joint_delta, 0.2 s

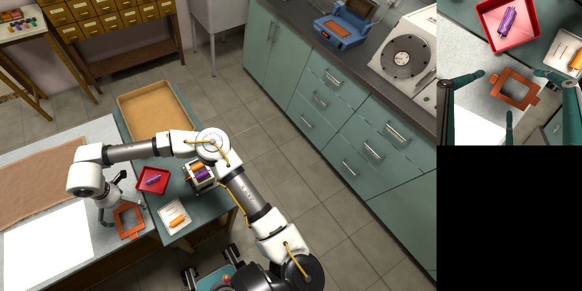R joints 110 -3 -94 73 -77 89 72, 496 200 60, 0 0 -100, -100 -5 0, 128, tips 0 -71 200, 61 35 200, -61 36 200. Torso joints 248. Camera 155 -31 895, 45 -22 -87, -44 -90 0

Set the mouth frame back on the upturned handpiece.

R498481499478498496497501t500500500i500500500m500500500
